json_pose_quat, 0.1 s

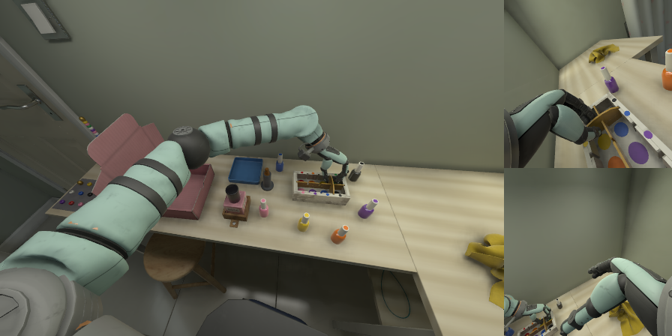R 360 -244 401, 49 56 -66, 72 -69 -4, 81, tips 13 -10 103, 18 89 104, 3 90 105. L 559 -70 49, -21 -11 -97, -21 98 -6, 15, tips 13 -25 105, 18 -52 105, 3 -53 105. Base. Head 19 36. Camera 196 28 472, 60 27 -75, 32 -94 -8
{"right": {"position": [0.360, -0.244, 0.401], "rotation": [0.179, -0.842, -0.350, -0.368], "gripper": 0.081, "thumb": [0.013, -0.010, 0.103], "index": [0.018, 0.089, 0.104], "middle": [0.003, 0.090, 0.105]}, "left": {"position": [0.559, -0.070, 0.049], "rotation": [0.111, 0.099, -0.988, 0.043], "gripper": 0.015, "thumb": [0.013, -0.025, 0.105], "index": [0.018, -0.052, 0.105], "middle": [0.003, -0.053, 0.105]}, "base": [0.000, 0.000, 0.000], "head": [0.340, 0.630]}

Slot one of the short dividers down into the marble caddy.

{"right": {"position": [0.359, -0.244, 0.402]}, "left": {"position": [0.558, -0.071, 0.069], "rotation": [0.107, 0.101, -0.988, 0.042], "gripper": 0.014, "thumb": [0.013, -0.025, 0.104]}, "head": [0.338, 0.628]}
